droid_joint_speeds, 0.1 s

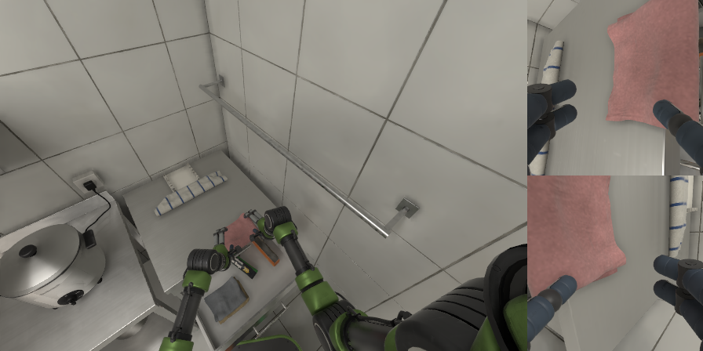R joints -15 6 88 8 -83 -20, 587 -26 353, 63 49 -61, 53 30 79, 64, tips 0 -41 145, 12 40 147, -12 40 147. L joints -16 -11 102 14 -70 19, 525 83 353, 83 -15 -53, -55 -31 -77, 64, tips 0 41 145, 12 -40 146, -12 -40 146. Torso joints 778. Base. Head -8 48. Camera 110 -11 1195, 66 -9 -74, -14 -99 0

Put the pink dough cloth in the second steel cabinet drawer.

[0.20, -0.35, -0.08, 0.35, 0.72, -0.50, 0.49, 0.000, 0.000, 0.000, 0.000, 0.000, 0.000, 0.000, 0.000, 0.000, -0.58, -0.13, -0.28, -0.68, 0.67, 0.75, 0.49, 0.000, 0.000, 0.000, 0.000, 0.000, 0.000, 0.000, 0.000, 0.000, 0.000, 0.000, 0.000, 0.00, 0.00, 0.00]
